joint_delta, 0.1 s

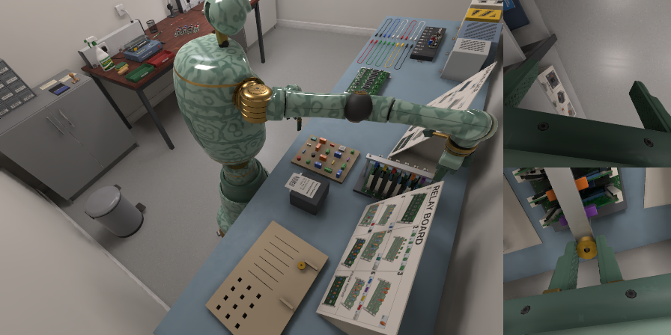R joints 87 25 74 39 72 117 144, 497 -636 974, 0 0 -100, 90 43 -1, 22. L joints 14 -3 -23 91 43 -122 65, 398 105 706, 0 0 -100, 0 100 0, 110. Torso joints 327. Base. Camera -166 -869 1697, 16 62 -77, 89 -42 -15

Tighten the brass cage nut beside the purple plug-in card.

R509498518500485488239515 L500500500501500500500500 B500500500
